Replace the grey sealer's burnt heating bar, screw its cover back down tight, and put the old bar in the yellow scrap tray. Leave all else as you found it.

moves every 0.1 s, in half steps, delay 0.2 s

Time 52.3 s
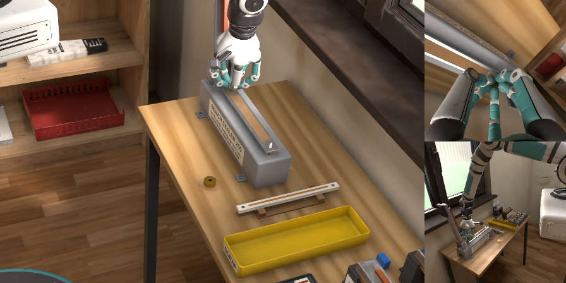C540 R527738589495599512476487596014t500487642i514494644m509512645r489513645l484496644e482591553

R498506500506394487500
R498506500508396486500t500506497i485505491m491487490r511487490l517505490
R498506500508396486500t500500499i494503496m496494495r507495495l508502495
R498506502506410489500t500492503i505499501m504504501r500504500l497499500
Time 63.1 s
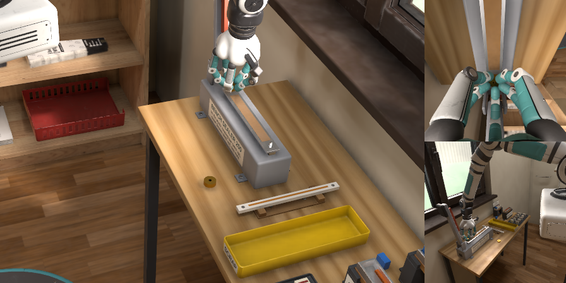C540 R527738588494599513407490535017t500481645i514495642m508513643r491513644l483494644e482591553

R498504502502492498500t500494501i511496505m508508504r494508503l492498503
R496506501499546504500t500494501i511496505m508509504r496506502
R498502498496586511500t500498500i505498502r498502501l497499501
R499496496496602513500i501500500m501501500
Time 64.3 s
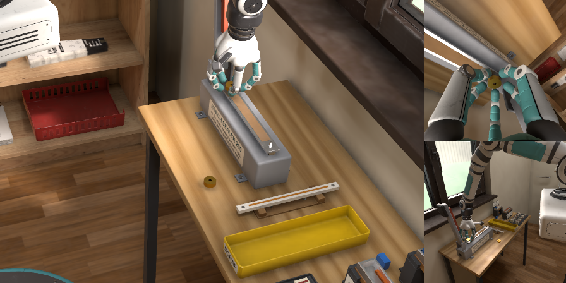C540 R527739589494599513508488599034t500475646i524492647m515521647r485520646l476492646e482591553

R500498498494604513500t500504500i495502500m497495500r503496500l504502500
R500498498496580511500t500504500i495502499m497495499l504502500
R500498498499538504500t500504500i494502499m497496499r503496500l505502500
Rt500504500i496501500m499499499r501500500l505501500
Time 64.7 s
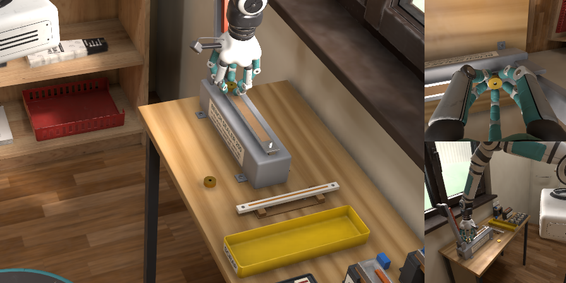C540 R527739589494599512575496566028t500478646i521493647m513517647r487518647l478493647e482591553

Rt500505497i493502496m494493495r505493496l507502496
R498500498500500500500t500510494i485505491m489485490r509486491l515505491
Rt500514491i480507486m485480486r513481486l520506486
Ri481506488m486481487
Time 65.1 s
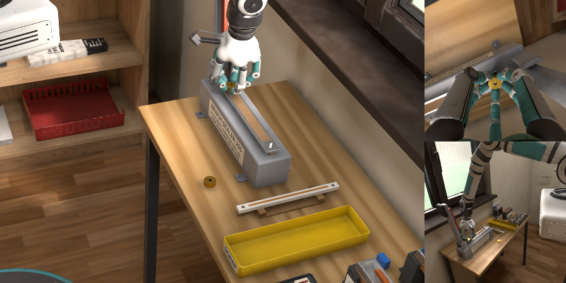C540 R527739589495599513581497558024t500481646i517494646m512516646r489517646l481494646e482591553

R497496496502476498500m487482487
R499496496504434491500i482506489r511482488l519507488
R500496498506406487500
R500496498506396487500m488481487
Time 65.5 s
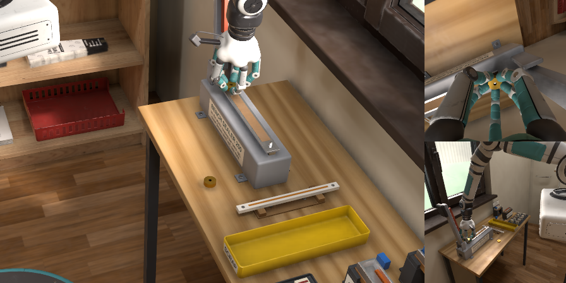C540 R527739589494599513572495569022t500481645i516495645m511515646r489516646l482494645e482591553

R500496498506396487500
R500496498506396487500
R500496498505396485500
R500496500507396484500t500512493i483506489m489481487r513482486
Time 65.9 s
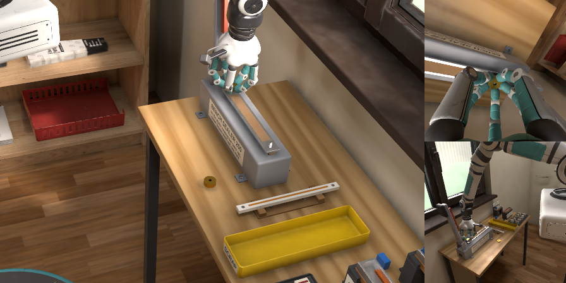C540 R527739589494599513503487599022t500482645i516495645m510515646r488516646l482494646e482591553

R500496500508396486500
R500498500506396487500i484506490l519509487
R498498500505396485500t500510495i488504493m492486491r509486491l515507491
R498498500507396484500t500503499i496502498m497495498r503495498l505503498
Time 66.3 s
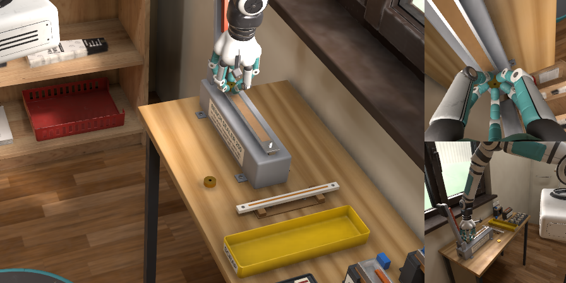C540 R527739589494599513431487571021t500481645i516495645m510515646r489515646l482493646e482592553

R498498500508402486500t500500499i500501500m500501500r499500501l499500500
R498498500504436491500t500500499i500501500m500501500r499501501
R498500500502480498500i500500499r499501500
R498500498499536504500t500499500m501500500r499502500l499500500
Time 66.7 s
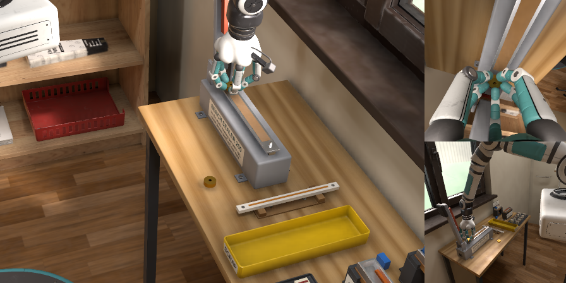C540 R528738589495599513400494502025t500479645i518495645m511517647r488516647l480493646e482591553

R498500498496580511500t500498500i501499500m501501500l498499500
R498500498494600513500i501499500r499502500l498499500
R498500498494604513500
R498498498494604513500t500501500
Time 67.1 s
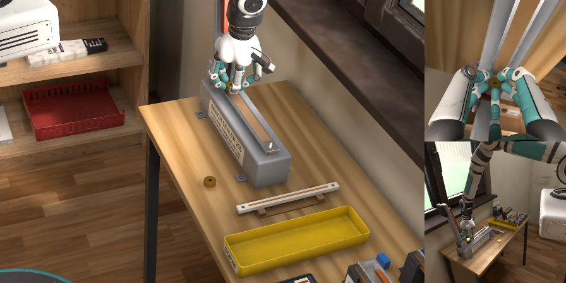C540 R527738589494599513409490539027t500478645i519493645m512517646r487517646l479493646e482591553

R498498498494604513500t500501500i501500500m501501500r499501500l499500500
R500498498494604513500t500500501i502500501m502502500r499501500l499500500
R500498498496604513500t500499501r499501500
R500498498496604513500t500498501i503499501l499500500
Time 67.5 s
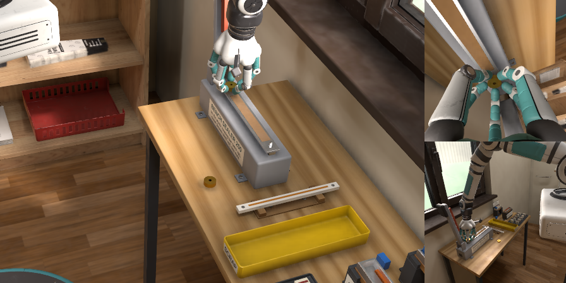C540 R527739589494599512465486593029t500478645i520493645m512518646r486519646l478492646e482591553

R500498498494604513500m501501500l499500500
R500498498494604513500t500502500i498501500m499497500r502498500l502501500
R498500498494604513500t500504500i496501500m498496500r503496500l504502500
R498498498496588511500t500505500
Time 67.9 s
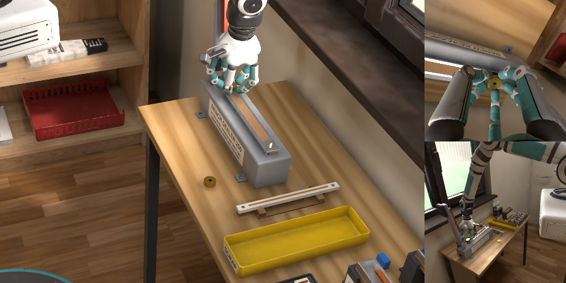C540 R527739589495599513542491590032t500476646i522493646m514520646r486519646l477492646e482591553

R500498498497546507500t500504500i496501500m497496500r503496500l504502500
R500498498500496500500t500501499i498501499m498497498r502497498l503501498
R500498498503446493500t500507496i491503495m493491494r506490494l511503494
R498498498506410489500t500511493i486505491m490487490r509486490l515505491
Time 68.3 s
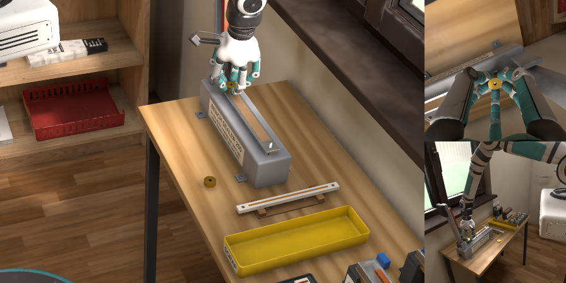C540 R527739589495599512580497560025t500480647i518494646m513517647r488517647l480494647e482591553

R498498498506396487500t500512493i485504491m490486490r510486490l515506491
R500496498506396487500t500513493i484504491m490484489r512484489l517508490
R500496498506396487500t500513493i483504490m489482488r514483487l519509488
R500496498508396486500i483503490
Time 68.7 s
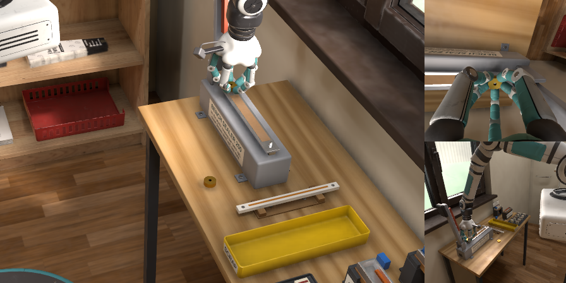C540 R527739589494599512526489596022t500482645i517496644m511516646r488515646l482493645e482591553

R500496500508396486500l518510488
R498496500505396485500
R498496500505396485500
R498496500508396486500t500511494i486501493m491485490r513486489l516509490
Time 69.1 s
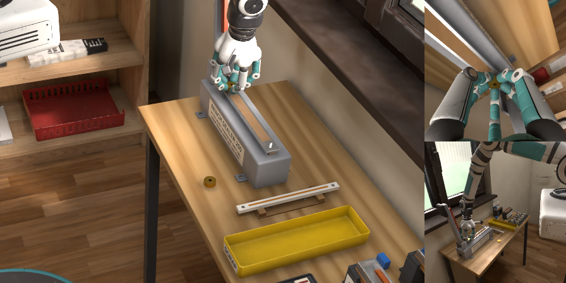C540 R527739589494599512450486585022t500482645i516496644m511515645r488515646l482493645e482591553

R498496500508396486500t500505497i494501497m496494496r506494496l507504496
R498496500508398486500t500500499i500500501m500501500r500501500l500500499
R498496500504428491500t500499500i501500500l500500499
Rm500501500r499501500l499501500
